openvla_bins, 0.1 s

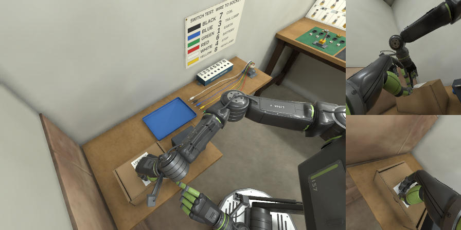R -90 239 648, 3 63 78, -89 -34 30, 6, tips 15 36 124, 23 57 125, 6 56 124, -10 40 66, -22 39 59. L 34 245 584, -71 -33 62, 39 55 74, 43, tips 15 -7 124, 15 -86 126, 7 -43 74, -10 -40 66, -21 -39 59. Base. Camera 758, -7 -59 -81

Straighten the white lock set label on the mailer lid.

127 122 123 125 127 129 94 128 128 128 128 128 128 128 130 128 128 128 128 128 128 128 128 128 128 128 128 128 114 128 128 128 128 128 128 128 128 128 128 128 128 128 128 128 128 128 128
